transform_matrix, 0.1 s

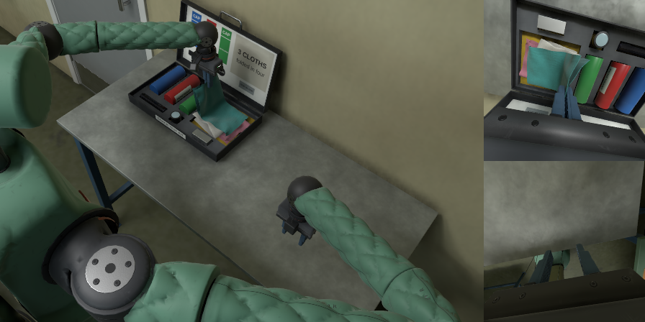R 548 -321 200, -1 1 -100, 0 -100 -1, 46. L 865 288 172, 0 -5 -100, 0 100 -5, 2. Base. Camera -34 -569 1317, 49 37 -79, 64 -77 3
right matrix: 1.000 -0.001 -0.006 0.548 -0.001 -1.000 0.011 -0.321 -0.006 -0.011 -1.000 0.200; gripper: 0.046
left matrix: -1.000 -0.003 -0.002 0.865 -0.003 0.999 -0.054 0.288 0.002 -0.054 -0.999 0.172; gripper: 0.002
base: 0.000 0.000 0.000

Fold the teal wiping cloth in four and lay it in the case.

left matrix: -1.000 -0.003 -0.001 0.864 -0.003 0.999 -0.053 0.291 0.001 -0.053 -0.999 0.170; gripper: 0.003
